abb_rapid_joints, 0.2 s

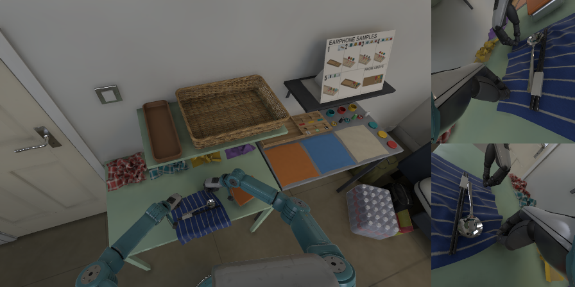R joints 56 22 -61 69 65 -48 -22, 574 -71 18, 2 3 -100, 57 82 4, 0, tips 15 44 122, 21 55 125, 4 53 123. L joints 63 37 -81 87 52 -37 16, 544 119 18, 3 -3 -100, -75 66 -4, 0, tips 14 -46 124, 20 -52 126, 4 -48 125. Torso joints 279. Base. Camera 156 110 1095, 53 -23 -81, -32 -95 6
T_ROB_R: MoveAbsJ [56.1,21.7,-60.8,69.2,64.5,-47.8,-22.3], vmax, fine, tool0;
T_ROB_R: g_MoveTo 0.0;
T_ROB_R: Set_thumb [15.1,44.5,121.7];
T_ROB_R: Set_index [21.0,55.5,125.0];
T_ROB_R: Set_middle [3.7,53.4,123.1];
T_ROB_L: MoveAbsJ [62.9,36.9,-81.4,87.3,51.6,-37.2,16.2], vmax, fine, tool0;
T_ROB_L: g_MoveTo 0.0;
T_ROB_L: Set_thumb [13.8,-45.7,124.3];
T_ROB_L: Set_index [19.9,-51.8,125.8];
T_ROB_L: Set_middle [4.4,-48.0,125.2];
Set_torso [279.1];
Set_base [0.0,0.0,0.0];

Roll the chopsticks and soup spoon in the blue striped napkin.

T_ROB_R: MoveAbsJ [56.7,21.5,-60.6,68.7,65.0,-48.3,-22.7], vmax, fine, tool0;
T_ROB_R: Set_thumb [17.7,62.2,113.4];
T_ROB_R: Set_index [19.9,40.4,118.6];
T_ROB_R: Set_middle [4.0,49.6,121.1];
T_ROB_L: MoveAbsJ [63.6,36.7,-81.3,86.8,52.8,-37.4,15.3], vmax, fine, tool0;
T_ROB_L: Set_thumb [18.5,-71.7,111.9];
T_ROB_L: Set_index [19.5,-32.8,117.0];
T_ROB_L: Set_middle [4.9,-40.1,120.9];
